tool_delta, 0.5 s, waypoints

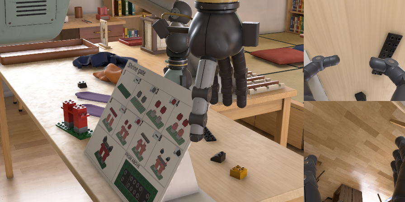R 89 222 602, 1 100 0, 42 0 91, 126, tips 0 -75 145, 23 74 147, 0 74 147, -23 74 147. L 77 487 1311, 0 100 -2, 95 1 30, 45, tips 0 33 129, 23 -102 129, 0 -30 131, -23 -102 129. Base. Camera 1336, 0 32 95, 100 1 0

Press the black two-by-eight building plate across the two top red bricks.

R500500500 L476581516499501513499t500500500i500500500m500500500r500500500 B500500500
